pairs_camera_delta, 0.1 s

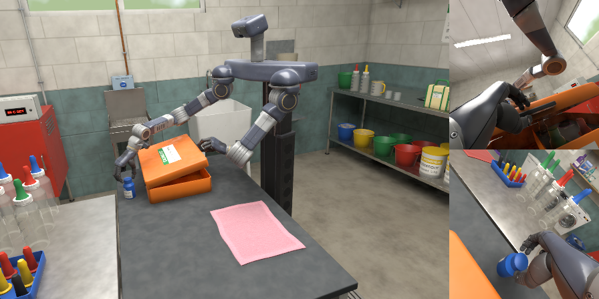R -477 140 1449, 4 93 37, -76 27 -59, 43, tips 15 17 125, 24 76 125, 6 76 125, -10 41 66, -21 39 60. L -124 -9 1606, -89 30 34, 44 78 45, 16, tips 15 -31 124, 24 -62 126, 6 -63 125, -10 -40 66, -21 -39 59. Base. Camera 741, -4 -93 -36

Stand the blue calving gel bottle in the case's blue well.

R: position x=+1 y=+6 z=+3 rotation rx=+0.0 ry=-0.1 rz=+0.1 grip=-8 thumb thumb_x=+0 thumb_y=+3 thumb_z=+0 index index_x=+0 index_y=-5 index_z=+0 middle middle_x=+0 middle_y=-5 middle_z=+0 ring ring_x=+0 ring_y=+0 ring_z=+0 little little_x=+0 little_y=+0 little_z=-1 | L: position x=+0 y=+0 z=+0 rotation rx=+0.1 ry=+0.0 rz=+0.0 grip=-15 thumb thumb_x=+1 thumb_y=-5 thumb_z=-1 middle middle_x=+0 middle_y=-2 middle_z=+1 ring ring_x=+0 ring_y=+0 ring_z=+0 little little_x=+0 little_y=+0 little_z=+0 | base forward=+0 left=+0 turn_left=+0.0
